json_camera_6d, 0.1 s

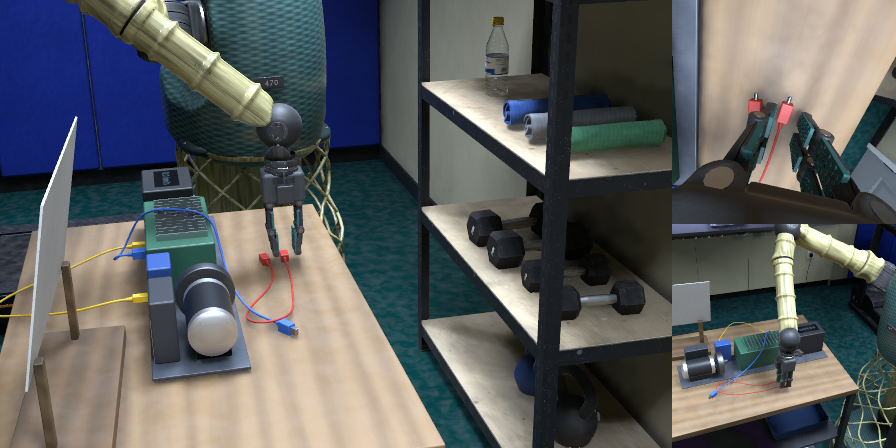R -98 37 1868, 3 94 33, 98 -9 15, 29. Base. Camera 1530, -3 -94 -35
{"arm": {"position": [-0.098, 0.037, 1.868], "rotation": [-0.175, -0.319, 0.931, 0.984, -0.089, 0.154], "gripper": 0.029}, "base": [0.000, 0.000, 0.000]}

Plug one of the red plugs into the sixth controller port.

{"arm": {"position": [-0.098, 0.055, 1.875], "rotation": [-0.171, -0.318, 0.932, 0.985, -0.089, 0.150], "gripper": 0.029}, "base": [0.000, 0.000, 0.000]}
